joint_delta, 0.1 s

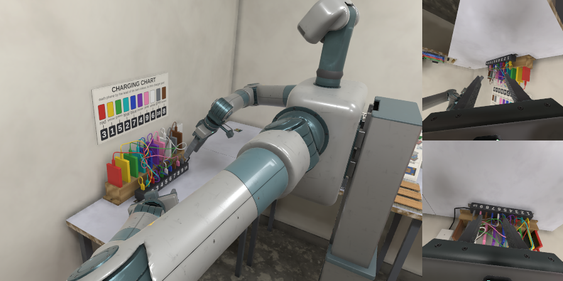R joints 75 36 -88 133 -134 96 -87, 555 -127 175, 51 0 -86, 0 100 0, 60. L joints 61 85 -99 137 -129 0 26, 438 218 190, 48 -79 -39, 75 60 -28, 69. Torso joints 764. Base. Camera -48 805 733, 44 -80 -41, -86 -50 6

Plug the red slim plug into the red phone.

R537540540554598523504506 B500500500
